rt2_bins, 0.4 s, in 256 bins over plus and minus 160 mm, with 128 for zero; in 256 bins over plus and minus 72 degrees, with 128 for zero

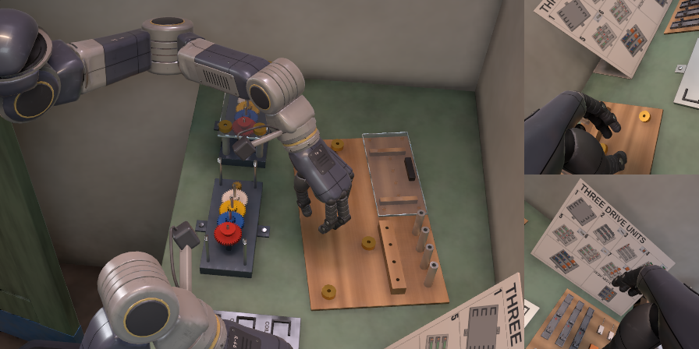R 492 -240 305, 0 0 -100, 100 0 0, 96, tips 15 -12 123, 21 106 124, 4 106 125, -13 107 122, -28 104 102. L 555 144 128, -1 -2 -100, -80 60 0, 24, tips 15 -27 124, 23 -67 126, 6 -66 125, -10 -40 66, -21 -39 59. Base. Camera 523 -634 1166, -5 64 -77, 100 9 1

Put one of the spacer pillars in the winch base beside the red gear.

0 128 128 128 128 128 128 0 128 128 128 128 128 128 128 128 128 128 128 128 128 128 128 205 129 126 129 128 138 190 128 128 128 128 128 128 128 128 128 128 128 128 128 128 128 128 128 128
